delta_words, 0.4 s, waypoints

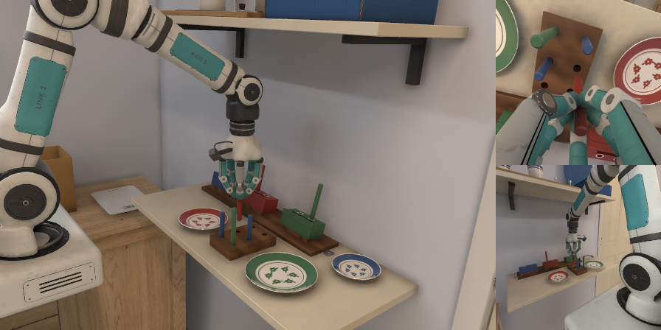R -3 400 989, 1 100 0, 3 0 100, 7, tips 0 -10 147, 12 -4 147, 7 10 147, -7 9 147, -10 -3 147. Base. Camera 534, 1 32 95, 100 -4 0

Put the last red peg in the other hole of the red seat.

R right 26 up 23 away 75 tipaway 1 ccw 9 tipright 1 close 7t500510494i487504492m492487492r508489492l514504492
